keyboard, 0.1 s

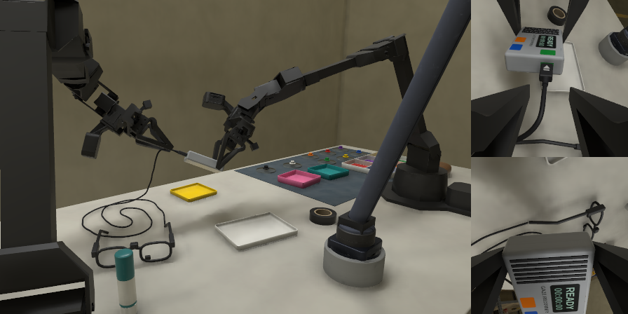R -44 206 742, -53 73 -44, 26 -35 -90, 55. L -149 158 711, 78 62 2, 30 -34 -89, 29. Camera 340, 0 24 97, 100 0 0

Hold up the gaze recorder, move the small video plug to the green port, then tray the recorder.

R> d2 f2 i1 l1 x10 L> a13 r9 s8 i1
